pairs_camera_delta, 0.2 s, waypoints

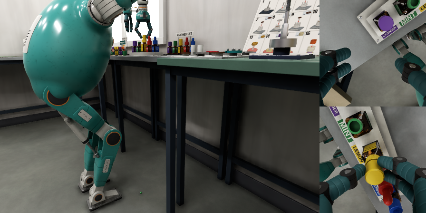R -101 -446 1210, 1 96 27, 96 -9 25, 17, tips 0 -18 144, 12 14 144, -12 20 146. L -217 -533 1314, 2 96 27, -7 28 -96, 60, tips 0 40 146, 12 -37 147, -12 -38 147. Base. Camera 883, -2 -96 -28

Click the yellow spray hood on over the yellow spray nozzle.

R: position x=+21 y=-14 z=+1 rotation rx=+0.4 ry=+0.0 rz=-0.1 grip=-1 thumb thumb_x=+0 thumb_y=+1 thumb_z=+0 index index_x=+0 index_y=-1 index_z=+0 middle middle_x=+0 middle_y=-1 middle_z=-1 | L: position x=+0 y=+0 z=+0 rotation rx=+0.0 ry=+0.0 rz=-0.2 grip=+1 thumb thumb_x=+0 thumb_y=+0 thumb_z=+0 index index_x=+0 index_y=+0 index_z=+0 middle middle_x=+0 middle_y=+0 middle_z=+0 | base forward=+0 left=+0 turn_left=+0.0
